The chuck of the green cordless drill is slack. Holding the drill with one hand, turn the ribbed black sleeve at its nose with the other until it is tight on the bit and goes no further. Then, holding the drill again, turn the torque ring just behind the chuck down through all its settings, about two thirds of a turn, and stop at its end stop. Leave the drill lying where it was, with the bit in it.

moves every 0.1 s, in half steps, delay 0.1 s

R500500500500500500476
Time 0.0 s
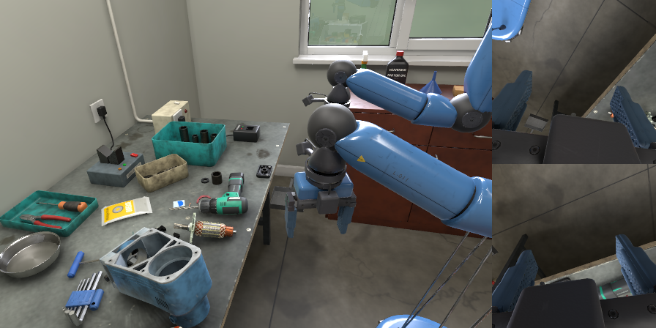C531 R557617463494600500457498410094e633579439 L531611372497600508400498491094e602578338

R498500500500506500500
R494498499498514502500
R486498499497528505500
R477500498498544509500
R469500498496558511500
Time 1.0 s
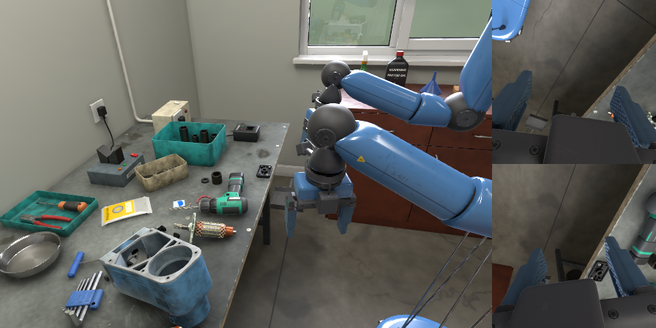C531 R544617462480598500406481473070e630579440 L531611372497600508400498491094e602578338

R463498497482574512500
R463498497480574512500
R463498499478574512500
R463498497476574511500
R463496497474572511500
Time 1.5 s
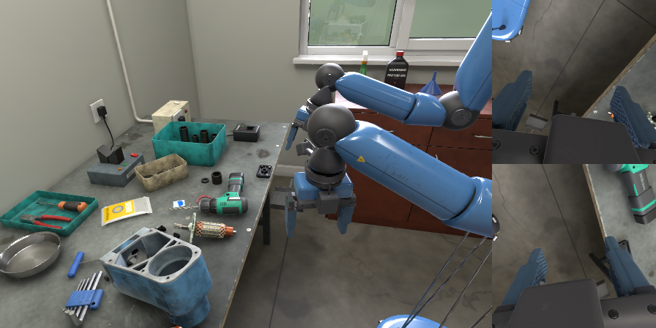C531 R534617461469595499415473544070e627578440 L531611372497600508400498491094e602578338

R465498496474572511500
R463498497472572511500
R463498497470570512500
R463496497468570512500
R463498497465570511500
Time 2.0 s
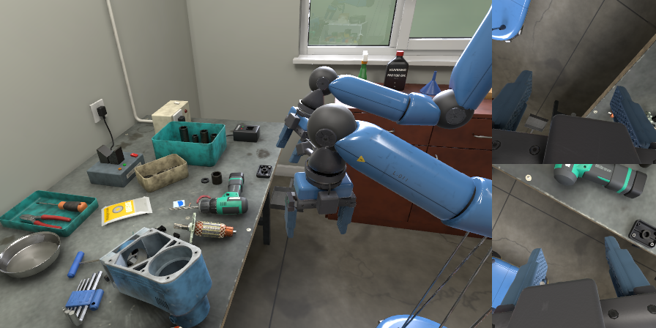C531 R523616460458591498466487593070e624577441 L531611372497600508400498491094e602578338

R465498496463568511500
R465496498463566511500
R463496499461566511500
R463498497459566510500
R465498496457566510500
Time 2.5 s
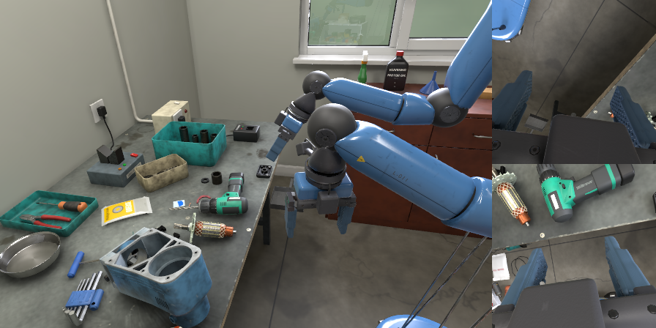C531 R513616460448585496529522593070e621577442 L531611372497600508400498491094e602578338

R465496496457564510500
R465496496457562508500
R465498496455562508500
R467498498455558508500
R469496498457554508500
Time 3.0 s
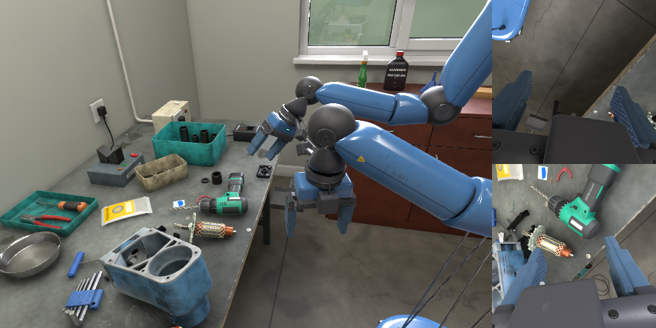C531 R503615459439579496570556545070e617575442 L531611372497600508400498491094e602578338

R473496499463546507500
R479498498471536506500
R486498499479524506500
R492498500487516505500
R496498501492508501500
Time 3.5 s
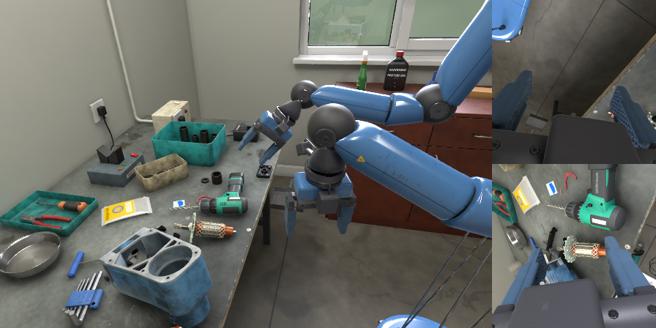C531 R497615458433574495574567501070e614574443 L531611372497600508400498491094e602578338

hold
hold
R500500500
R500504500 L500504500
R500514500e500516500 L500514500e500516500
R500530500e500534500 L502530500e500534500
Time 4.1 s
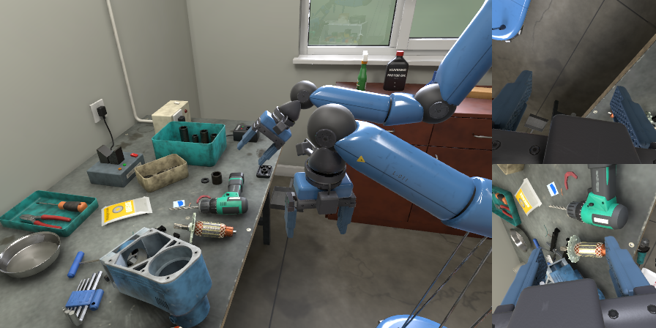C531 R496615458433574495574567498070e614574443 L531612372497600508400498491094e602578338

R500544500e502544500 L502542500e500544500
R500552500e502544500 L500550500e502544500
R500552500e502542500 L498552500e502542500
R500544500e500540500 L500544500e502540500
R500536500e500540500 L502538500e500540500
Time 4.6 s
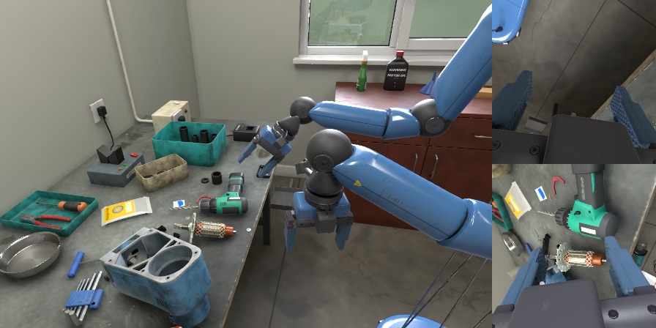C531 R496627458433574495574567498070e614585443 L531624372497600508400498491094e603589338

R502536500e500542500 L502538500e500540500
R502540500e502542500 L500540500e500542500
R500540500e500542500 L500540500e500542500
R500536500e500542500 L500536500e498542500
R500528500e500542500 L500528500e496540501
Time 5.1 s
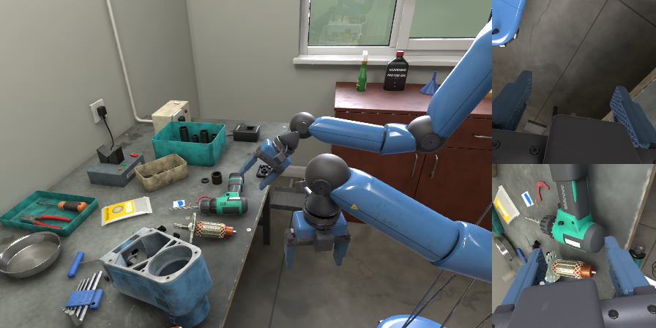C531 R497639458433574495574567498070e614596443 L531635372497600508400498491094e603600338

R500514500e500524500 L500514500e496524501
R500502500
hold
hold
hold
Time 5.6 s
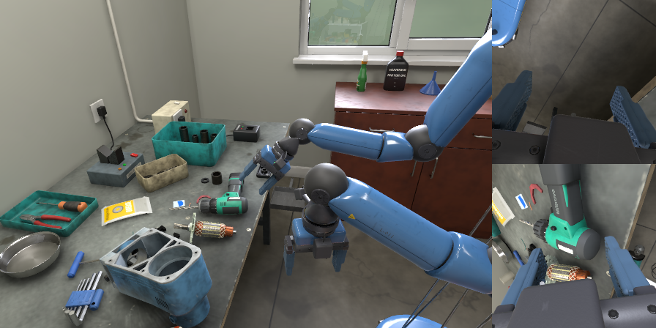C531 R496642458433574495574567498070e614602443 L531639372497600508400498491094e602606338

R493504507501502496486
R485506517500502492500
R474510525500502488500
R469512532501502484500
R468516535500504478500
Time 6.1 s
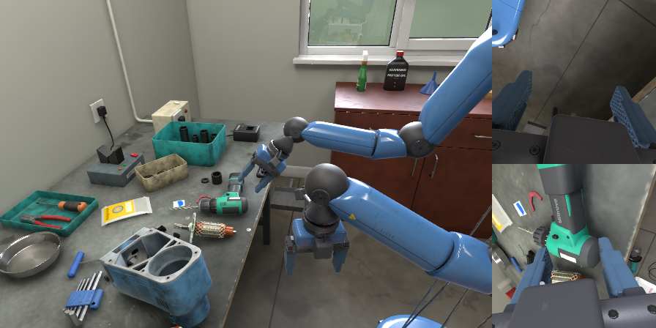C531 R493644462437578496578563497056e608599445 L531639372497600508400498491094e602606338

R469520532501506475500
R472524526502504477500
R475528519500502480500
R479530510500502488500
R482534503
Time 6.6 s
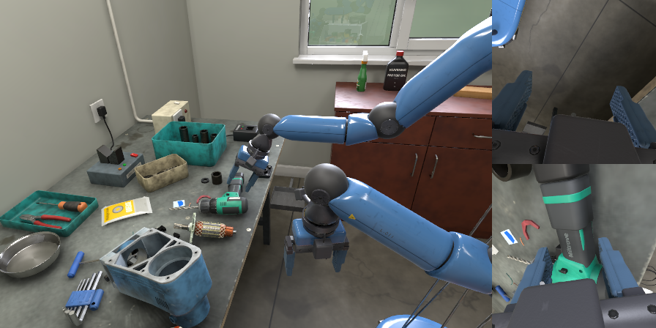C531 R485650469455589498589545495056e588585450 L531639372497600508400498491094e602606338

R487532498
R489522498
R494514499
R496508501500500500460
R500504500500500500460
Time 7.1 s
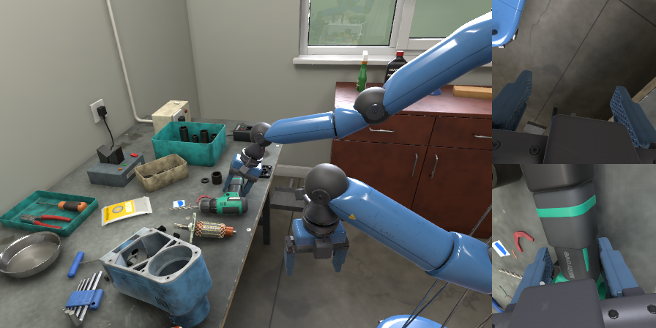C531 R481657470456590499590544494056e580577452 L531639372497600508400498491094e602606338

R504504499500500500460
hold
R502500500
R500498500500500502460
R500498500500500502490
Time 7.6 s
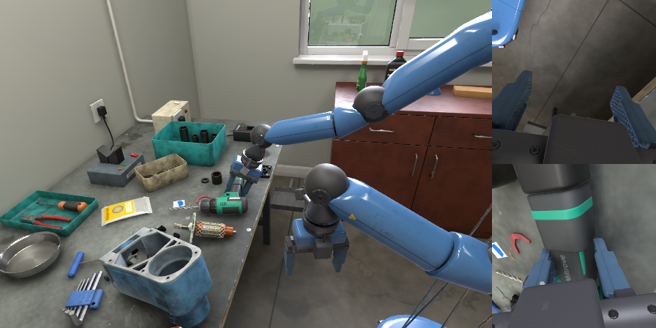C531 R482659470457590499590543494046e579577452 L531639372497600508400498491094e602606338

R500498500500500502490
R500498500500500500490
hold
hold
hold
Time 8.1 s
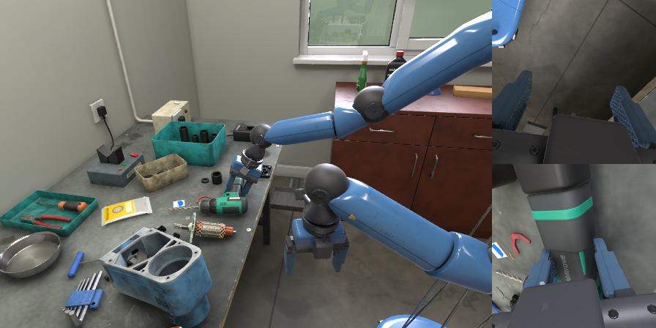C531 R482658470457590499590543494046e580577452 L531639372497600508400498491094e602606338

hold
hold
R500496500
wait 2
R500494500 L496494503500506502476
R502492500 L491490508499514504500
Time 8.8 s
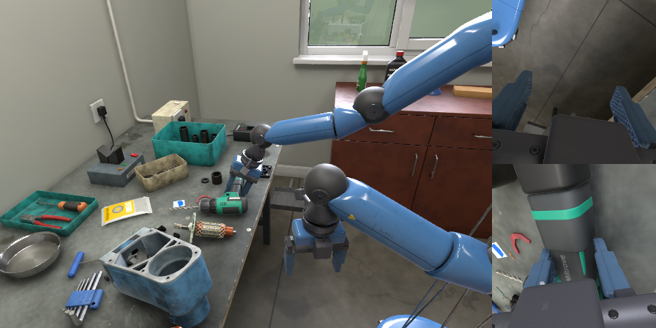C531 R482658470457590499590543494046e580577452 L531639372497600508400498492094e602606338

R502484500502500502500 L486486513497522507500
R502476500507500503500 L483482517498526509500
R500464500512498508500 L483478519498528511500
R502456500517498513500 L483476519498530511500
R506444499523500516500 L483478517496530509500
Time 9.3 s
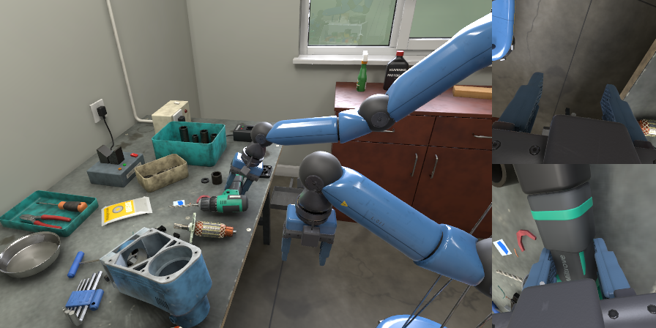C531 R482654470455589505589545498046e583582450 L526635377491599507402490515070e599605340

R506440499530502517500 L483478517496528509500
R504438499532502518500 L483476519496528509500
R504438499532502518500 L484476521496530509500
R504438497530498517500 L484476521496530511500
R501438496525496514500 L486476521496528511500
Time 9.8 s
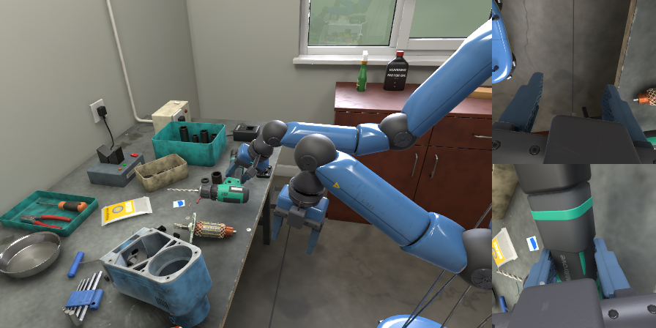C531 R483640470444577531582556512046e595592442 L520629382485599506411484542070e594603344

R502438498521492512500 L486474521496528509500
R501440496516488511500 L486474521496530509500
R503444493514484510500 L486472521496530509500
R500444492509482506500 L488470523494528509500
R500444492507478505500 L488472523494528509500
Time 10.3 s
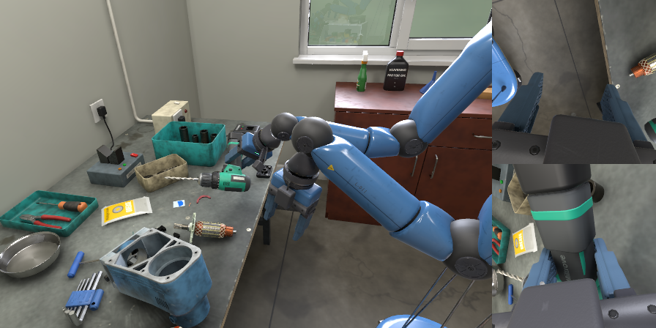C531 R484626469434566536575558532046e601596439 L515622388478597507428479566070e590601348

R498446490505474503500 L488470523494528509500
R498452490505472503500 L488470523494528509500
R496452491505472505500 L488470523494528509500
R496456491503470506500 L490470522494528509500
R496456489503470504500 L492468524492528510500
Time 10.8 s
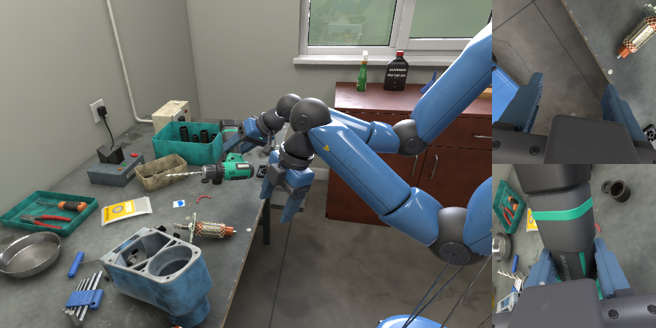C531 R483614466426564521563556554046e603597441 L511614395472596507450479584070e586598352

R496456491505472503500 L492466524492528512500
R498458490505472505500 L490466524492528510500
R498456490503470506500 L490464524492528510500
R496456491503470506500 L492464524492528510500
R496456491503472506500 L494462523492528510500
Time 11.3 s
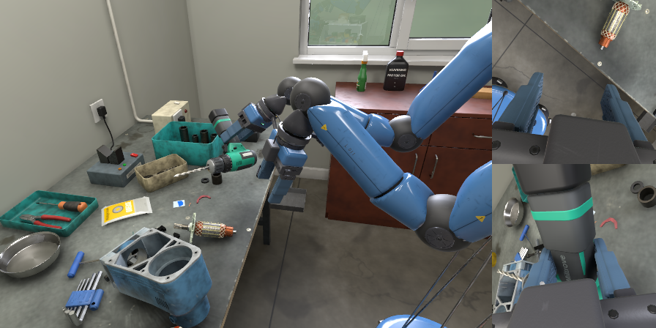C531 R481604464422562501543553573046e601595445 L508605402465593508477483596070e583595357

R498460488503472504500 L494464523492528510500
R498458488501470506500 L494462523492528512500
R498458490501470506500 L494462523490526510500
R498458490503472506500 L497460525490526510500
R498456490501472506500 L497460525490528510500
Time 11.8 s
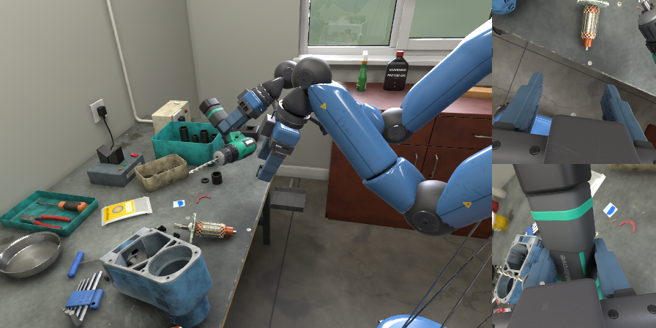C531 R479594461422560481519551584046e596592450 L506595409459591510504491600070e580591363

R498458490501470506500 L497458525490528512500
R498458490501470506500 L499458525490526512500
R500458490501470506500 L499458525490526510500
R500456490501470506500 L499460525488526510500
R498458490499472506500 L500458524488526510500
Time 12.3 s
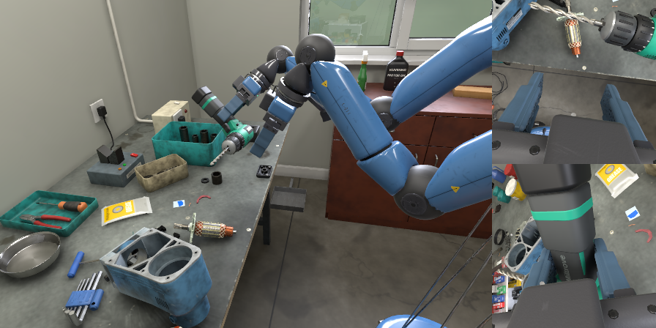C531 R478585459428558461491548587046e589585456 L504584416453587512530503595070e577587369

R498458490499472506500 L500460524488526510500
R500458490499470506500 L500460524488526512500
R500458490499470506500 L502460524488526512500
R500458490499470506500 L502462524488526512500
R500458490499470506500 L502464524488526510500
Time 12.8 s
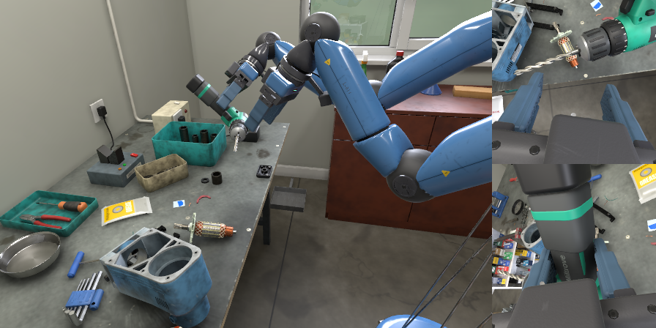C531 R477575456439555442463545581046e582576461 L504574423447584514552519583070e575582375

R500458490499470504500 L504464524486526511500
R500458490497470505500 L506468523486524513500
R500456490497470507500 L506470523488524512500
R500458492497472507500 L506474523486524513500
R500460492497474505500 L506476523486524513500
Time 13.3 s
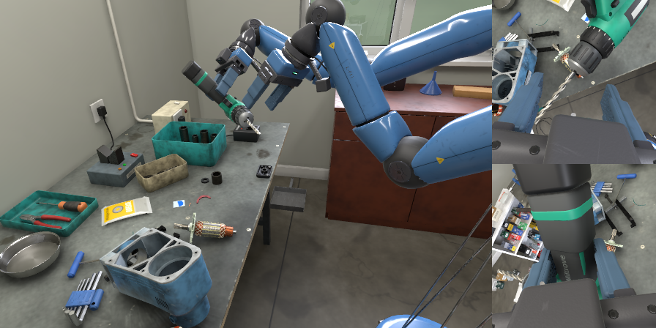C531 R476566453456552427438542567046e573562466 L504565430442580517567535565070e575578380

R500462492498476502500 L506478523486524513500
R500468492498480502500 L508482521486524513500
R503474493496484503500 L510486521488522510500
R505480495496490501500 L507488515491516508500
R504484497498494500500 L505492507493510505500
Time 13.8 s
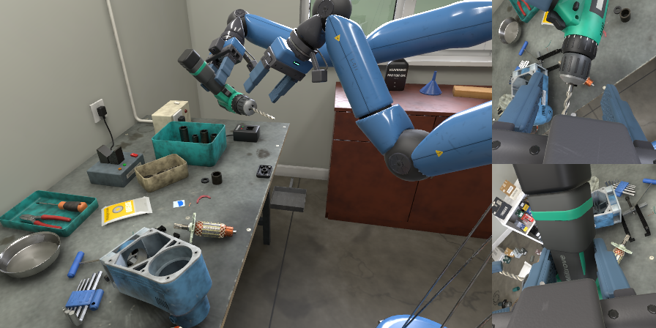C531 R475559452470550419425540552046e566545469 L505561437438576520575550544070e576576383

R504490499 L505496503
R504492499498500498500
hold
L504496497
R504492499498500498500
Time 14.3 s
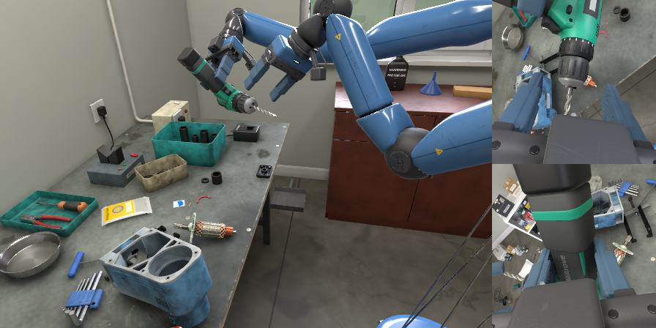C531 R475558452471550418424540551046e565543469 L505561438437575520575552541070e577576384

L504498497500500502500
L496508501500500502486
L483524505
L473534507
L471536507500502500500
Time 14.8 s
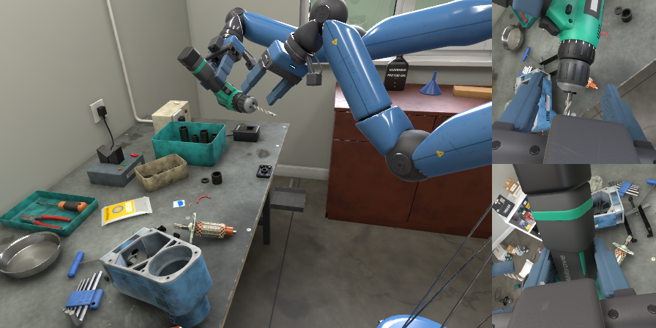C531 R475558452471550418424540551046e565542469 L502564439437575520575552541070e577576383

L476528504
L486518503
L494508501
hold
hold
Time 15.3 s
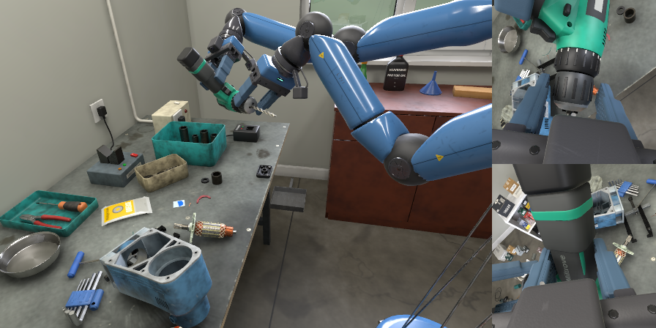C531 R475558452471550418424540551046e565542469 L497571440437575521575552540056e575577381

L504498499500500500477
hold
hold
hold
hold
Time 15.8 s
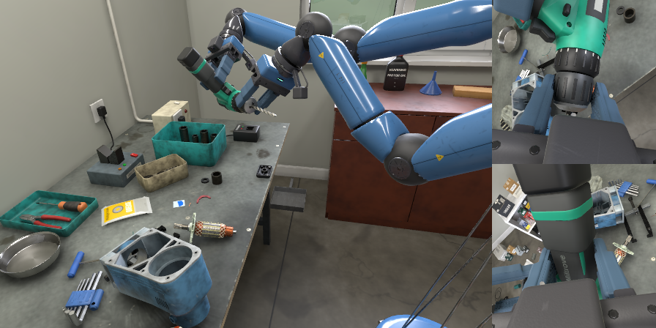C531 R475558452471550418424540551046e565542469 L497571440437575520575552540042e575577381

hold
L506498497502500500500
L506498497506498491500
R504492499496500499500 L504498499513498481500
L504498499518496474500
L506498499521496470500
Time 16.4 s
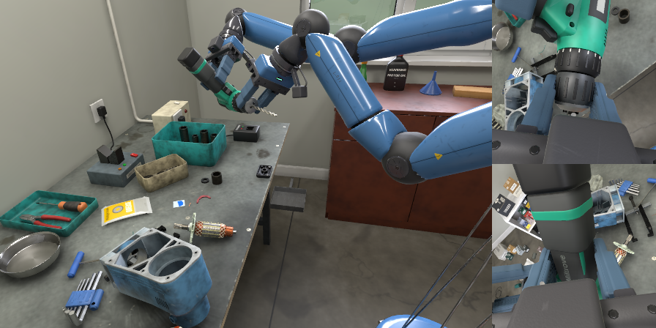C531 R475558452471550418424540551046e565542469 L497570440442578523578545543042e573576381

L506498499521496470500
L506498499521494470500
L506498499521494470500
L504496499521496470500
L504498499521496470500
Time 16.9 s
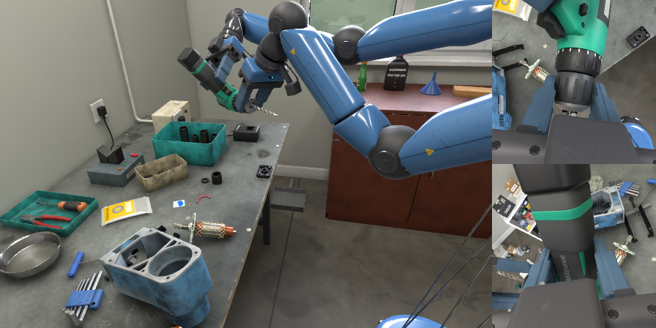C531 R475558451471549418424540551046e565542469 L498571440465586537585512552042e565571378

L504498499519496470500
L506498499519496470500
L506496499521494470500
L506496499521494470500
L504496499519496470500
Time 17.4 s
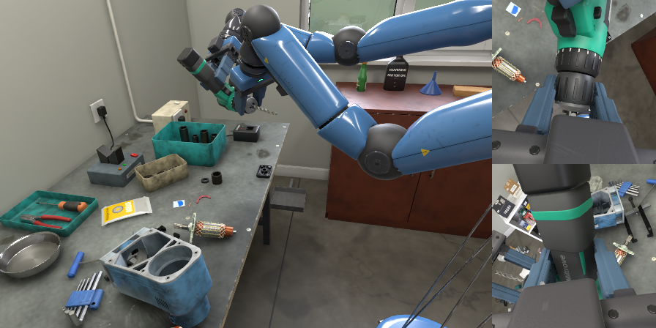C531 R475558451471549418424540551046e565543469 L498571441488585552581478555042e559568373

L504496499519496470500
L504498499521494470500
L504498497521494470500
L504496497519496470500
L504496499519496470500
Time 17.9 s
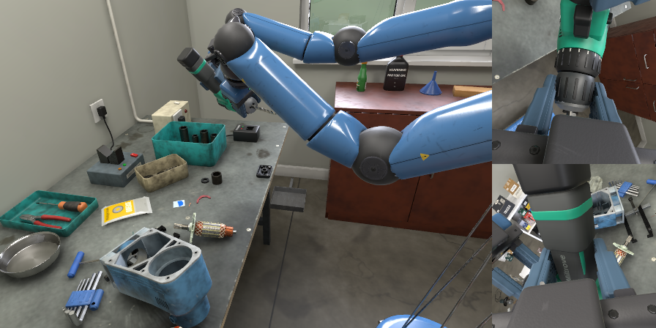C531 R475558451471549418424540551046e565543469 L499570441509574567567446550042e554567367

L504496499521494470500
L504496499521494470500
L504496497519494470500
L504496497519494470500
L504498499519494470500
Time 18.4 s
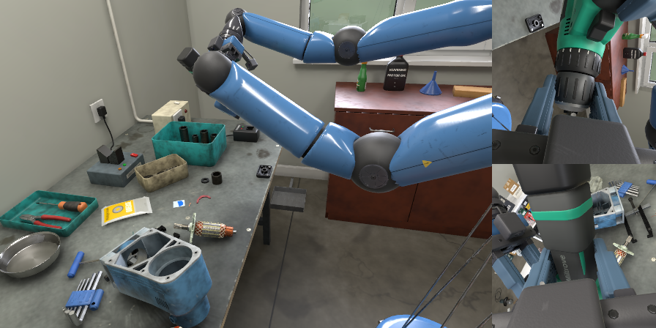C531 R475558451471549418424540551046e565542469 L499570441526555580545420540042e552567362

L502498500519494470500
L502496498519496470500
L504496497519496470500
L504496497519494470500
L504496499519494470500
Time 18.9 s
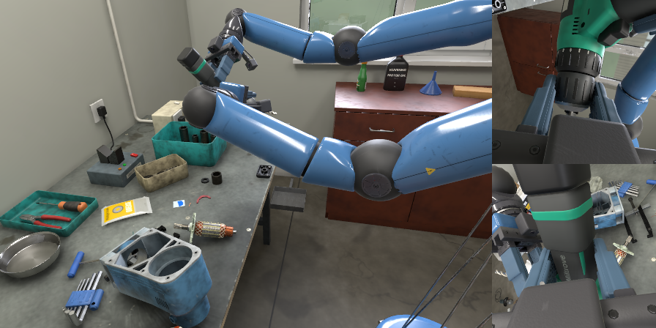C531 R475558451471549418424540551046e565543469 L499569441535530589518405525042e551569359

L502496500519494470500
L502498498519494470500
L502498498519494470500
L504496497515496473500
L504496497512496477500
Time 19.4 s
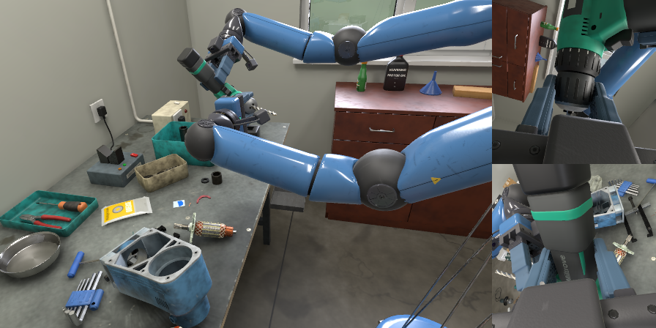C531 R475558451471550418424540551046e565542469 L499569441535503594489401507042e553572357

L504498497506498487500
hold
hold
L504498499500500500516
hold
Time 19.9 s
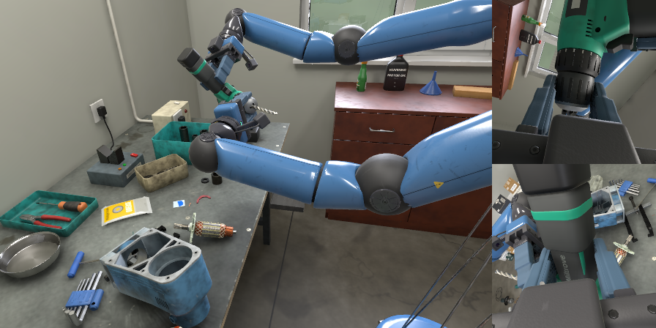C531 R475558451471550418424540551046e565542469 L499569441533494594479402501042e554573356

hold
hold
hold
hold
L502498500
L496500509
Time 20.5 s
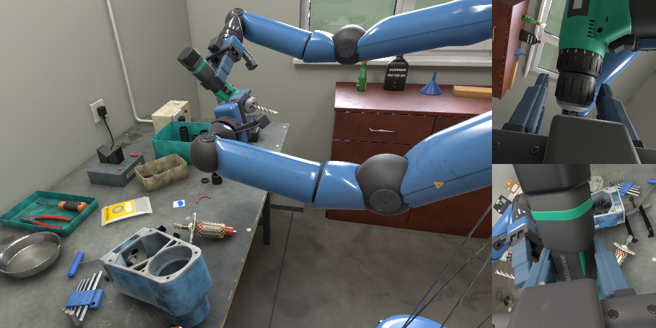C531 R475558452471549418424540551046e565542469 L499569441533494594479402501058e554573356

L491500518
L492498520
L493500518
hold
R504492499
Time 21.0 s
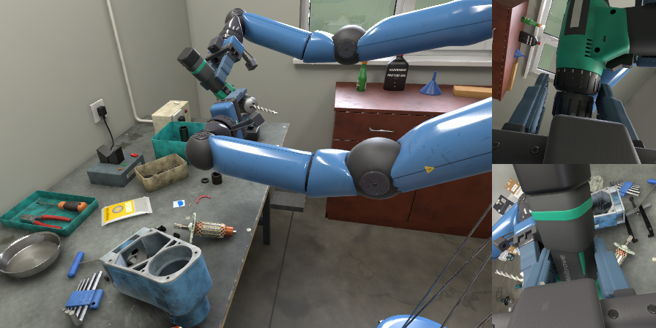C531 R475558452471549418424541551046e565542469 L496570446534493594479402501058e551567359

L502496498
L502496498500500500485
hold
hold
hold
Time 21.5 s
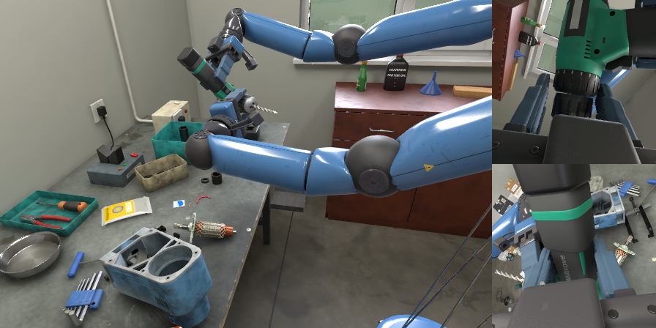C531 R475558451471549418424540551046e565542469 L496569446533493594479402501050e550567360

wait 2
L504498497500500502500
L504500497494502509500
L506500499488502521500
L506500499483504528500
L506500499481506530500
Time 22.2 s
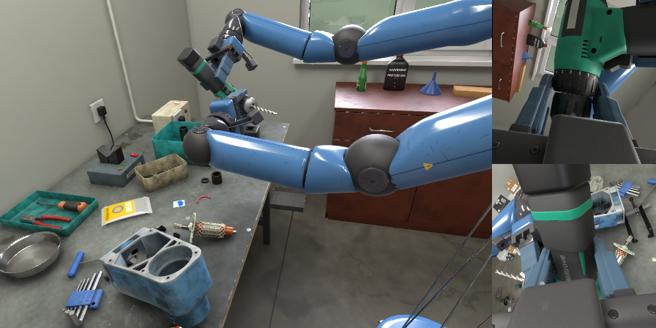C531 R475558451471549418424540551046e565542469 L496570446534500594486401506049e550566360

L504500499482506532500
L504500499480504532500
L504500499480504532500
L504500499482506532500
L504500499481506530500
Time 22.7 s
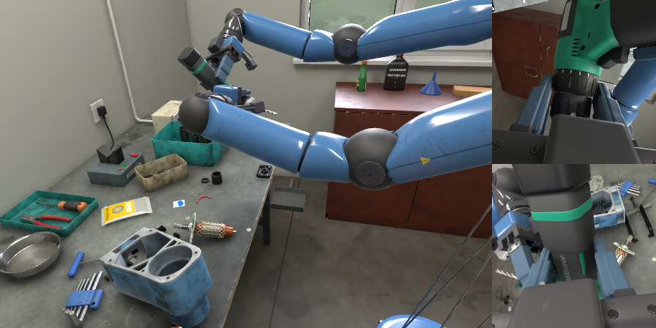C531 R475558452472549418424540550046e565541469 L496570446534528590516404524049e549564361

L506500499479504530500
L506500499480504532500
L504500499480506532500
L504500499480506532500
L504500499481504530500
